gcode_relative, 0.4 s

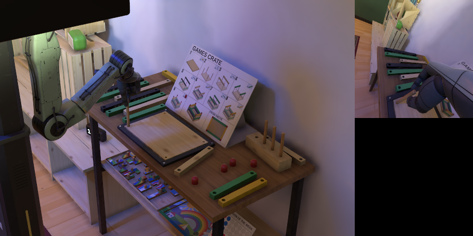R 446 123 143, 0 0 -100, 73 69 0, 9, tips 19 36 148, 21 77 150, 8 52 89, -13 48 80. Base. Camera -605 -1615 1289, 51 68 -52, 80 -60 0

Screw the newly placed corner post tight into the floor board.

G91 G1 X-0.8 Y-0.8 Z-0.8 A0.1 B0.1 C0.2 S4.1
M100 (thumb) -0.2 4.0 0.0
M100 (index) 0.1 -5.3 0.0
